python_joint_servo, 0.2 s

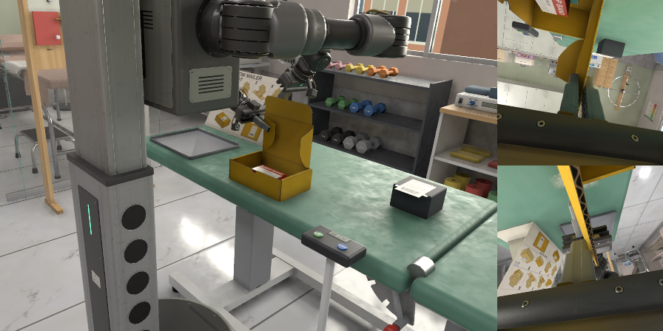R joints 88 20 -93 99 -50 7 81, 509 35 263, -4 61 -79, -100 0 5, 0. L joints 63 41 -96 94 -15 27 51, 501 67 166, -2 -94 -34, 100 -2 1, 6. Torso joints 733. Base. Camera -526 -882 564, 66 66 -36, 72 -69 5
right.servo_j([1.539, 0.349, -1.629, 1.724, -0.866, 0.129, 1.418])
right.gripper.move(0.000)
left.servo_j([1.098, 0.715, -1.672, 1.635, -0.257, 0.474, 0.889])
left.gripper.move(0.006)
torso.move(0.733)
base.move(0.000, 0.000, 0.000)

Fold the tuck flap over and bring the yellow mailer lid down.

right.servo_j([1.522, 0.378, -1.635, 1.878, -0.844, -0.026, 1.438])
left.servo_j([1.098, 0.716, -1.672, 1.636, -0.255, 0.469, 0.888])
left.gripper.move(0.000)
torso.move(0.732)
